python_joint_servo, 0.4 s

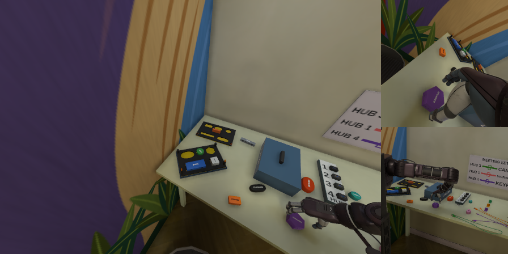R joints 78 83 -109 98 127 -43 -80, 377 -332 837, 0 0 -100, 35 94 0, 66, tips 12 0 104, 20 79 106, 6 79 106, -8 34 55, -18 32 50. Torso joints 664. Base. Camera 131 20 1394, 73 21 -65, 28 -96 0
arm.servo_j([1.353, 1.443, -1.902, 1.711, 2.213, -0.753, -1.402])
arm.gripper.move(0.066)
arm.move_thumb(0.012, 0.000, 0.104)
arm.move_index(0.020, 0.079, 0.106)
arm.move_middle(0.006, 0.079, 0.106)
arm.move_ring(-0.008, 0.034, 0.055)
arm.move_little(-0.018, 0.032, 0.050)
torso.move(0.664)
base.move(0.000, 0.000, 0.000)

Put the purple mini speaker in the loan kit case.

arm.servo_j([1.293, 1.399, -1.909, 1.663, 2.259, -0.702, -1.467])
arm.gripper.move(0.063)
arm.move_thumb(0.012, 0.003, 0.104)
arm.move_index(0.020, 0.076, 0.106)
arm.move_middle(0.006, 0.076, 0.106)
arm.move_little(-0.017, 0.033, 0.049)
